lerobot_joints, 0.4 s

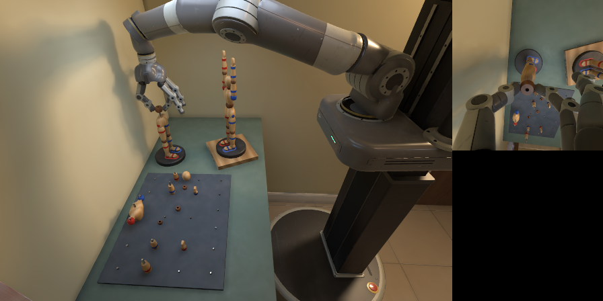R joints -9 64 -57 63 25 90 109, 735 -215 264, 2 -1 -100, -100 -5 -2, 27, tips 0 -27 175, 30 94 176, 0 23 177, -30 95 177. Torso joints 822. Base. Camera 432 596 692, 4 -77 -63, -100 -2 -4
{"j1.pos": -8.7, "j2.pos": 64.2, "j3.pos": -57.5, "j4.pos": 62.6, "j5.pos": 25.2, "j6.pos": 90.1, "j7.pos": 108.5, "grip.pos": 17, "thumb_x.pos": 0.0, "thumb_y.pos": -26.5, "thumb_z.pos": 175.1, "index_x.pos": 30.3, "index_y.pos": 94.2, "index_z.pos": 175.9, "middle_x.pos": 0.0, "middle_y.pos": 23.4, "middle_z.pos": 177.1, "ring_x.pos": -30.3, "ring_y.pos": 94.6, "ring_z.pos": 176.7, "t1.pos": 822.4, "forward.pos": 0.0, "left.pos": 0.0, "turn_left.pos": 0.0}

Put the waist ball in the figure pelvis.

{"j1.pos": -8.8, "j2.pos": 64.9, "j3.pos": -57.1, "j4.pos": 63.0, "j5.pos": 26.2, "j6.pos": 88.9, "j7.pos": 108.8, "grip.pos": 8, "thumb_x.pos": 0.0, "thumb_y.pos": -17.8, "thumb_z.pos": 172.4, "index_x.pos": 30.3, "index_y.pos": 94.3, "index_z.pos": 175.8, "middle_x.pos": 0.0, "middle_y.pos": 11.0, "middle_z.pos": 172.9, "ring_x.pos": -30.3, "ring_y.pos": 94.5, "ring_z.pos": 176.7, "t1.pos": 822.4, "forward.pos": 0.0, "left.pos": 0.0, "turn_left.pos": 0.0}
